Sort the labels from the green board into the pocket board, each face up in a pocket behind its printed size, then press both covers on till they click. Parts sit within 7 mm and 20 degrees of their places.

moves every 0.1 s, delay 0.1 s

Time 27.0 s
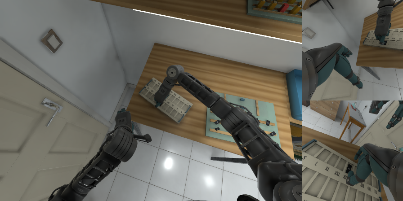C566 R512678325500600500430500428029t516517607i516577607m506544569r490540563e584622279 L469643284500600501526501403096t515512623i521394624m504394625r487393622e414641209 E485566

R523490489500534500500r500500502
R525492488500536501500m500500501
R525495487500537501500
R525497488500537500500
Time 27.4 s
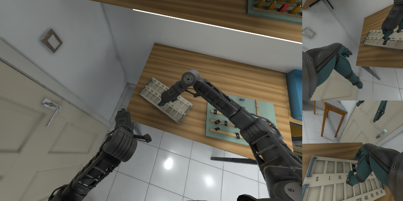C566 R522673321500600500405500468028t516517607i516577607m506543574r490540566e603623266 L469643283500600501526501403096t515512623i521394624m504394625r487393622e414641209 E485566

R526498488499536500500
R527499487499536501500
R527500487500537501500
R527500486500537500500
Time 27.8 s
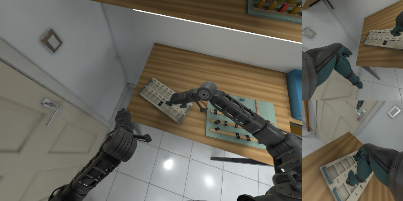C566 R533672315500600500403500522029t516517607i516577607m506544574r490540566e620617250 L469643284500600501526501403096t515512623i521394624m504394625r487393622e414641209 E485566

R529500486500536500500
R530500485499536501500e513495455
R532501484499536501500e503506446
R535502483499537500500
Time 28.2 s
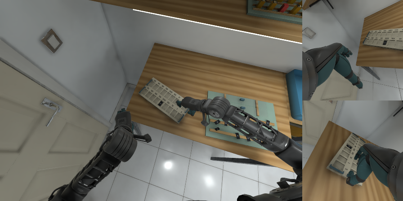C566 R547671309499600500433500574029t516517607i516577607m506544574r490540566e629612227 L469643284500600501526501403096t515512623i521394624m504394625r487393622e414641209 E485566

R540501481500537500500
R546501479500537499500
R553502476499535499500
R557502474499532500500
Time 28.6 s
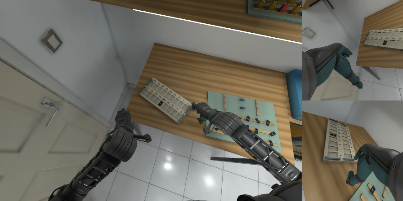C566 R565671300499600501480499598029t516517607i516577607m506544574r490540566e622615199 L469643283500600500526500403096t515512623i521394624m504394625r487393622e414641209 E485566

R560502472499525500500
R560502471499518499500e480481447
R560502472499510499500e474484451
R559503472e470488457
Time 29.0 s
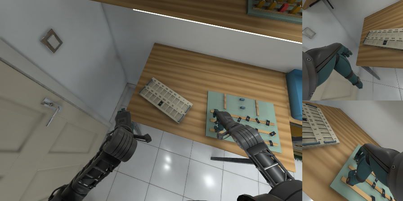C566 R588671290500600500511500599029t516517607i516577607m506544574r490540566e616610181 L469643284500600500526501403096t515512623i521394624m504394625r487393622e414641209 E485566

R557506473500497500500e475489467
R553509476500494499500e483491478
R543513481500494499500e489496488
R531516486500495499500e491502495
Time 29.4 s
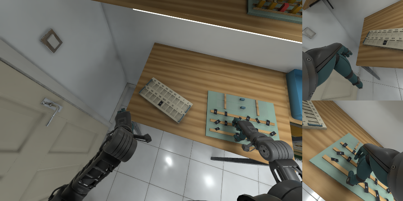C566 R614674277500600500509500600029t516517607i516577607m506544574r490540566e605604166 L469643283500600501526501403096t515512623i521394624m504394625r487393622e414641209 E485566

R519516491500496500500e492507499
R509513496e494508501
R502507499e496506501
hold
